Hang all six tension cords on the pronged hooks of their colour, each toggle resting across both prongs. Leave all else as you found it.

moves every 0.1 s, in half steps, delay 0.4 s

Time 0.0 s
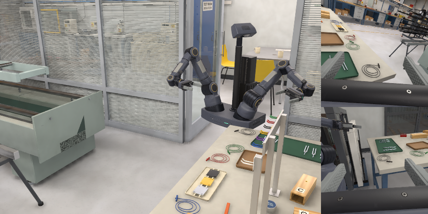C520 R562657786577507436436498423110e560607871 L693656719409506459458480589110e729628816

hold
R499496501 L500496500
R499490501e500490500 L500488500e500490500
R501480501e499478499 L499478501e500478500
R501468501e499466499 L500468503e500468500
R500460500e500462500 L501462501e500462500
R499452501e503458503 L500452500e497456500
R499448501e504456504 L499446501e496454502
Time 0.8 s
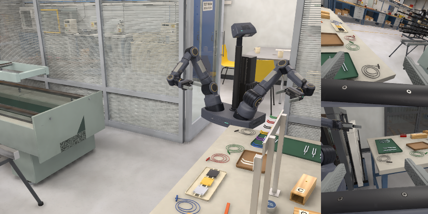C520 R562655786577507436436498423110e560606871 L693655719409506459458480589110e729627815

R499454501e501458501 L500452503e499458501
R501458501e500460500 L501460501e500460500
R501460501e500460500 L500460500e501460499
R500458500e500458500 L499458501e500458500
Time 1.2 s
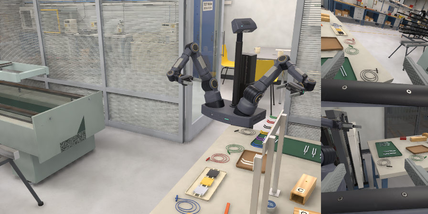C520 R562644786576507436436498423110e560596872 L693644719409507459458480589110e729616816

R499458501e500458500 L499458501e500458500
R499456501e500458500 L500456500e500458500
R501460501e500460500 L500458500e500460500
R501458501e500460500 L499458501e500460500
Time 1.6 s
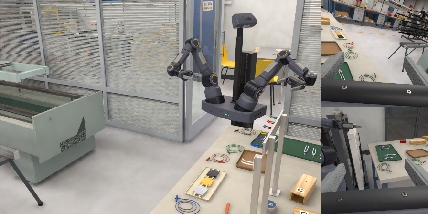C520 R562636786577507436436498423110e560589872 L693636719409506459458480589110e729609816

R499460501e499460499 L500460503e500460500
R499460501e499460499 L500460503e500460500
R500460500e500460500 L500460500e500460500
R500460500e500460500 L500458500e500460500
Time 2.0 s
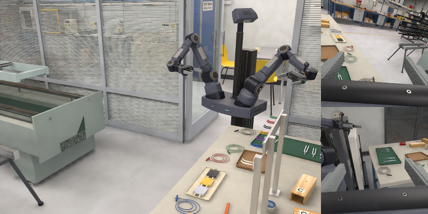C520 R562627786577507436436498423110e560580872 L693627719409507459458480589110e729600816

R499460501e500458500 L500458500e500460500
R500460503e500460500 L500460503e501460501
R501458501e500458500 L500458503e500460500
R500460500e500460500 L499460501e500460500
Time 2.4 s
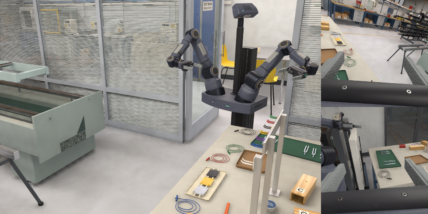C520 R562617786577507436436498423110e560569872 L693617719409506459458480589110e728589816

R499460501e500460500 L500460500e500460500
R499464501e499460499 L500464500e503462500
R500472503e494462495 L500472503e506464500
R501482501e496474496 L499482501e504476498
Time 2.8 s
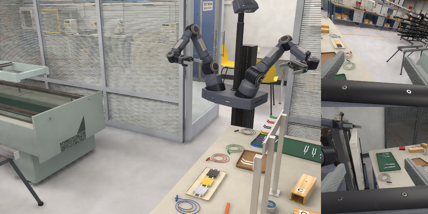C520 R562609786577507436436498423110e560562872 L693609719409506459458480589110e729582816

hold
hold
R499498501
hold
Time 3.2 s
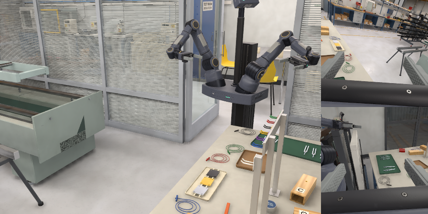C520 R562602786577507436436498423110e560553871 L693602719409506459458480589110e729574816

hold
hold
R498496496499502501500
R494492483494506503500
R489486468490510505500
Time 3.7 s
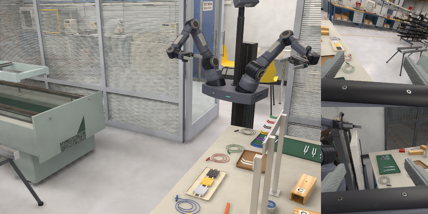C520 R562602786577507436436498423110e560552871 L693602719409506459458480589110e729573815

R482480454486514509500e494504503
R478470441484520512500e493504505
R472460430481526512500e493502505
R467448421476532511500e493504502
R458436415475536510500e493506502
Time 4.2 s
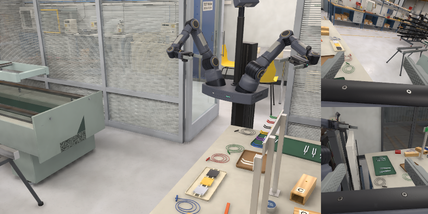C520 R560600781573506432432492427110e559553871 L693602719409506459458480589110e729573815

R455424416475540510500e493504505
R451416420478544507500e492504506
R449410429482544502500e492506506
R448410438484544496500e490506505
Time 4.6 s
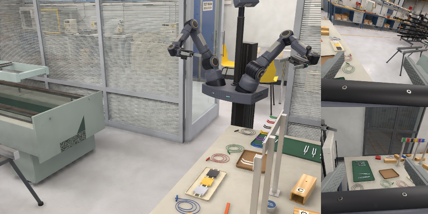C520 R554591765557500418421475444110e557554871 L693602719409506459458480589110e729573815

R451410447487544493500e490506505
R457418461494540489500e490506507
R463424472501538484500e490508507
R472436483505532483500e490506507 L500498503
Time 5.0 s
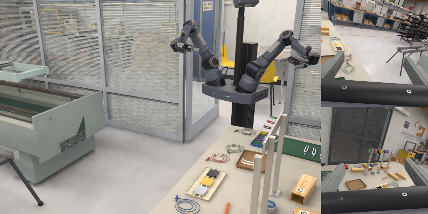C520 R545575750534489406410466471110e555555872 L693602719409506459458480589110e729573815

R484450491508526480500e489506506
R494462497512518478500e490506505
R509470502516510480500e492506506
R520476508518504481500e495506506
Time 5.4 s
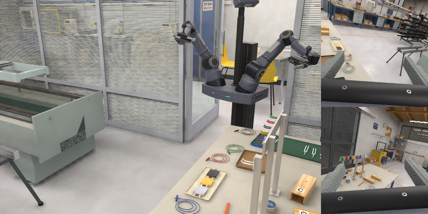C520 R536557740504484401404472501110e553556873 L693602719409506459458480589110e729573815

R525482512518500481500e495506506
R532488513516496485500e493506505
R532490513514494488500e493504505
R529494513511494491500
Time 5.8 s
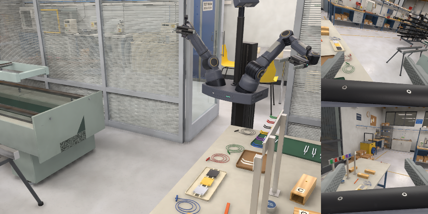C520 R535548738489493401402486512110e550558874 L693602719409506459458480589110e729573816

R525494512508494494500
R516496509507496495500
R507498507
R503498503
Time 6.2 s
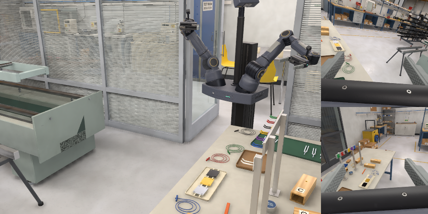C520 R541546740490507401400497510110e549559875 L693602719409506459458480589110e729573816

R501498501500498500500
hold
hold
hold
